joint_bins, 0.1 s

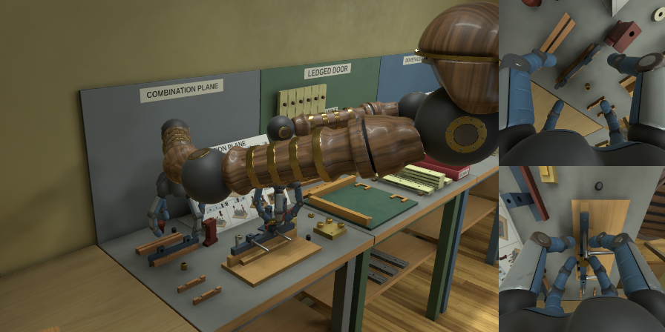R joints 12 75 -93 78 76 -84 -75, 713 74 109, -1 1 -100, -79 61 1, 42, tips 0 -31 178, 31 0 179, 2 31 179, -32 2 179. L joints 40 71 -81 64 69 -89 121, 834 354 114, 0 0 -100, 13 -99 0, 129, tips 0 75 179, 74 0 179, 0 -74 179, -74 0 179. Torso joints 395. Base. Camera -265 895 728, 76 -55 -33, -58 -81 1

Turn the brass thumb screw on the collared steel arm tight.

121 128 130 118 129 128 124 55 128 128 128 128 128 128 128 128 128 126 129 128 128 128 128 127 128 128 128 168 128 128 128 128 128 128 128 128 128 128 128 128 128 128 128 128
